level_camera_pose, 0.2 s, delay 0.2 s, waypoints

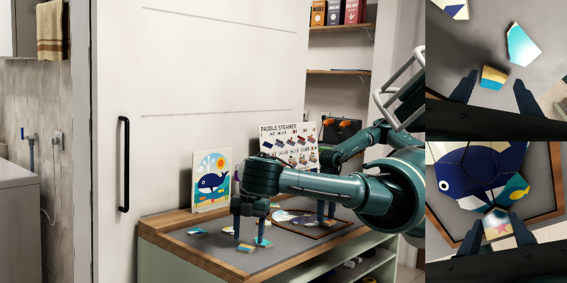R 412 471 1425, 0 100 0, 81 0 58, 46. L 124 472 1216, -1 100 0, 93 0 -36, 62. Base. Camera 520, 1 15 99, 100 -4 0
R603618606500600500581500558046 L531618554499600500593500464062 B500500500

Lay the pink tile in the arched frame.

R603619606500600499581501559042 L531619554500600500593500463062 B501500499
